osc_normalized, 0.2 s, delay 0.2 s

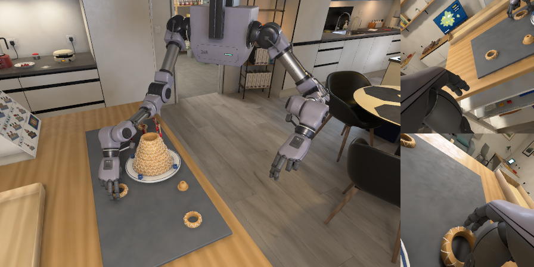R 666 -202 878, 0 0 -100, 88 48 0, 85, tips 15 -3 125, 25 96 125, 5 97 125, -11 40 66, -27 38 59. L 471 399 1035, 0 0 -100, -90 43 0, 93, tips 15 7 124, 25 -101 126, 5 -101 126, -11 -40 66, -27 -38 59. Base. Camera 1186 377 1583, -79 -33 -53, -39 92 1

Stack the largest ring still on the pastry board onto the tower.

[0.000, 0.000, 0.000, 0.000, 0.000, 0.000, -0.45, 0.001, 0.013, 0.001, -0.002, -0.025, 0.000, 0.000, -0.019, 0.000, 0.000, 0.000, 0.000, 0.000, 0.000, 0.000, 0.000, 0.000, 0.000, 0.000, 0.000, 0.000, -0.93, 0.000, 0.000, 0.000, 0.000, 0.000, 0.000, 0.000, 0.000, 0.000, 0.000, 0.000, 0.000, 0.000, 0.000, 0.000, 0.000, 0.000, 0.000]
